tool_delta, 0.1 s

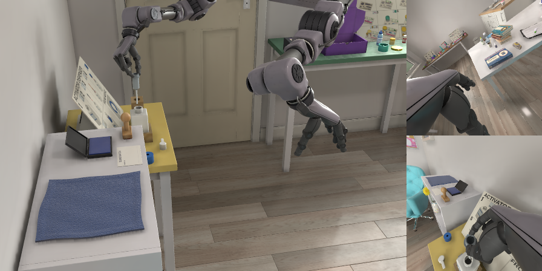R -261 639 1634, 37 88 -30, -72 7 -69, 8, tips 15 30 124, 22 61 125, 5 45 63, -12 43 56, -28 40 51. L 283 599 1013, -1 100 -2, -97 -2 -26, 96, tips 15 12 123, 26 -105 124, 5 -106 125, -16 -106 122, -40 -102 103. Base. Camera 1649, -1 48 88, 100 1 0

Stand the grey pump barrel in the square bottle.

R496501506500500500492t505521493i499481492m500500500r500500500l500500500 L500500500 B500500500
